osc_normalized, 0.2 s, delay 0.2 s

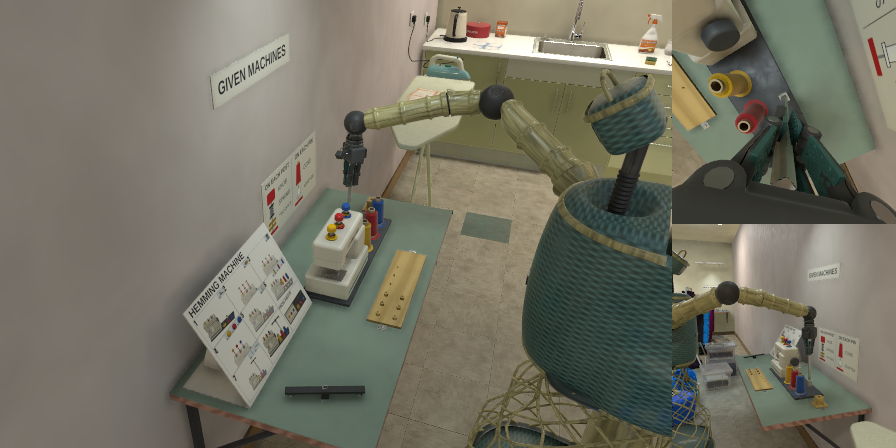R 927 -339 978, 3 4 -100, 82 -57 1, 6. Base. Camera 96 1275 1933, 41 -74 -54, -87 -49 2

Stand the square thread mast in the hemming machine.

[0.014, 0.027, -0.026, -0.011, -0.006, -0.001, 1.00, 0.000, 0.000, 0.000]
